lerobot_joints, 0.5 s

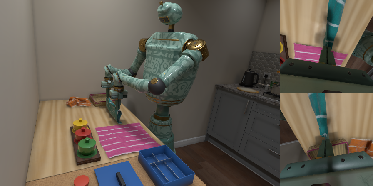R joints -4 36 -8 120 82 -131 -11, 306 -325 111, 0 0 -100, 99 -14 0, 2. L joints 51 -2 -81 82 85 -112 17, 345 -76 110, -1 -1 -100, -99 15 1, 2. Torso joints 451. Base. Camera 854 856 537, -57 -78 -28, -82 56 10
{"right_j1.pos": -3.7, "right_j2.pos": 35.8, "right_j3.pos": -7.7, "right_j4.pos": 119.6, "right_j5.pos": 82.5, "right_j6.pos": -130.5, "right_j7.pos": -11.2, "right_grip.pos": 2, "left_j1.pos": 51.0, "left_j2.pos": -1.5, "left_j3.pos": -81.3, "left_j4.pos": 81.8, "left_j5.pos": 84.6, "left_j6.pos": -111.9, "left_j7.pos": 17.4, "left_grip.pos": 2, "t1.pos": 451.2, "forward.pos": 0.0, "left.pos": 0.0, "turn_left.pos": 0.0}

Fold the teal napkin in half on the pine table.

{"right_j1.pos": 0.9, "right_j2.pos": 31.8, "right_j3.pos": -9.1, "right_j4.pos": 109.3, "right_j5.pos": 74.6, "right_j6.pos": -124.3, "right_j7.pos": -20.6, "right_grip.pos": 0, "left_j1.pos": 50.1, "left_j2.pos": -5.0, "left_j3.pos": -80.0, "left_j4.pos": 69.1, "left_j5.pos": 78.9, "left_j6.pos": -103.7, "left_j7.pos": 5.8, "left_grip.pos": 0, "t1.pos": 450.8, "forward.pos": 0.0, "left.pos": 0.0, "turn_left.pos": 0.0}
